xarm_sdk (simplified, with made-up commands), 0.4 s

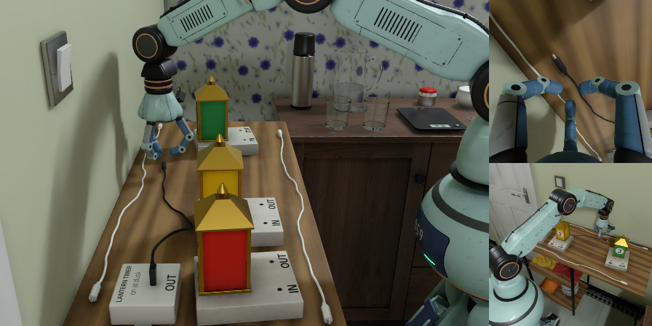R 599 -231 46, -1 0 -100, -58 82 1, 28, tips 0 -22 132, 19 11 132, -19 11 132. Base. Camera 449 837 493, -3 -92 -40, -100 3 1
arm.set_servo_cartesian([599.3, -230.9, 46.4, 179.7, -0.2, -144.9])
arm.set_gripper_position(168)
arm.move_thumb(0.0, -21.7, 132.5)
arm.move_index(19.3, 11.1, 132.5)
arm.move_middle(-19.2, 10.9, 132.4)
base.move(0.0, 0.0, 0.0)

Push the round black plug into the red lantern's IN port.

arm.set_servo_cartesian([603.1, -240.1, 31.4, 180.0, 0.1, -143.6])
arm.set_gripper_position(169)
arm.move_thumb(0.0, -21.5, 132.2)
arm.move_index(19.2, 11.5, 132.4)
arm.move_middle(-18.9, 10.6, 132.0)
base.move(0.0, 0.2, 0.0)
